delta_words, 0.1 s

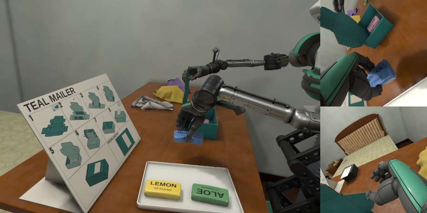R 167 232 1193, -52 42 -74, -82 0 57, 31, tips 15 24 124, 21 70 125, 4 70 125, -13 70 122, -27 72 110. L 112 332 690, -31 95 3, -13 -1 -99, 38, tips 16 -20 124, 21 -73 125, 4 -73 125, -13 -69 121, -28 -70 109. Base. Camera 434, 2 32 95, 100 -5 0

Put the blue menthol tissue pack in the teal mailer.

R right 0 close 1t500500500i500501500m500501500r500501500l500500500 L right 38 up 10 away 58 tipaway 1 cw 2 close 4t500498500i500502500m500500500r500501500l500501500 B500500500
